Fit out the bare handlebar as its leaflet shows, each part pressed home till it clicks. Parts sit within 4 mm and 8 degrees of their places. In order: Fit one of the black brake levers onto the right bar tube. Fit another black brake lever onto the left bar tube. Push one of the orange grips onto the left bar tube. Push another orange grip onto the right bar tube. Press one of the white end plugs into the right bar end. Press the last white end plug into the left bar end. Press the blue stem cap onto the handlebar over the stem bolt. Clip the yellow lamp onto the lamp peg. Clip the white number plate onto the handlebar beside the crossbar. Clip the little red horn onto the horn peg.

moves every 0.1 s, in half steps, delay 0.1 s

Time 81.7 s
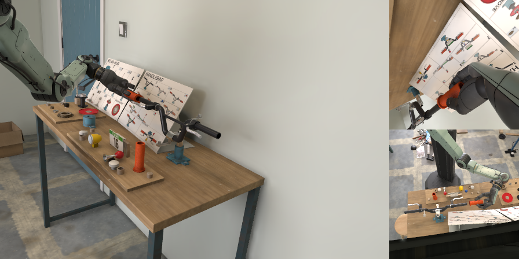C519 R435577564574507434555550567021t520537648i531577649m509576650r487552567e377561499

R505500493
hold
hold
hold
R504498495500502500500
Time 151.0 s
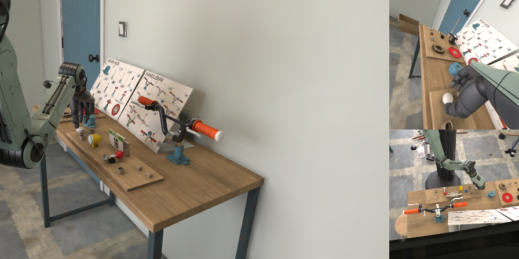C519 R385607546499600500500500600046t520524649i531588650m508588650r487549580e381596444

hold
hold
R500504500
R501518498501500498500
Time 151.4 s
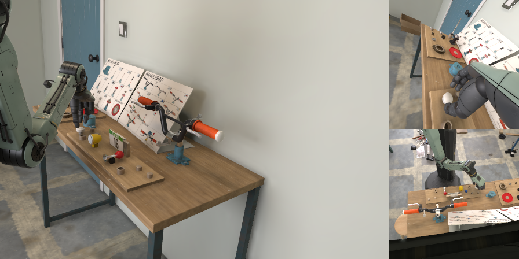C519 R385607546499600500499500600046t520524649i531588650m508588650r487549580e381596445

R501532498501500496500
R500532500
R500522500
R500514500
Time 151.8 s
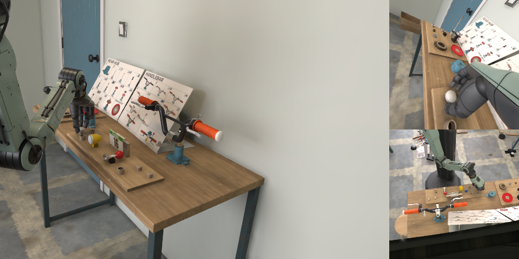C519 R385613546501600500499500600046t520524649i531588650m508588650r487549580e381596442

R500508500
hold
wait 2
Rt500504500i500496500m500497500
Rt500505500i500495500m500495500
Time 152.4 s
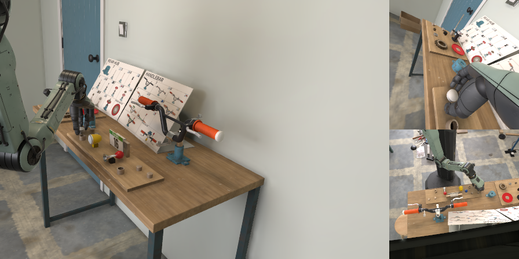C519 R385615546501600500499500600046t520524649i531588650m508588650r487549580e380597440

Rt500505500i500495500
Rt499504500i500495500m500495500
Rt499504500i500495500m500495500
Rt500504500i500495500m500495500
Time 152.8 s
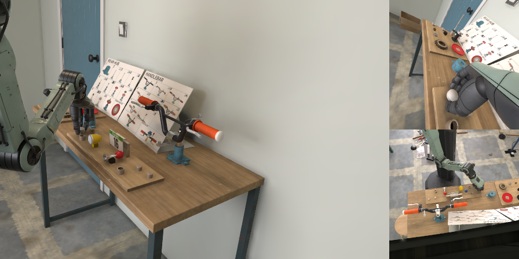C519 R385614546501600500499500600034t520529649i531582650m508583650r487549580e380597440

Rt500505500i500495500m500495500
Rt500500499i500497500m501500500
Rt501512497i499495498m500495498r500500498
Rt502525492i499489496m499490495r500500496
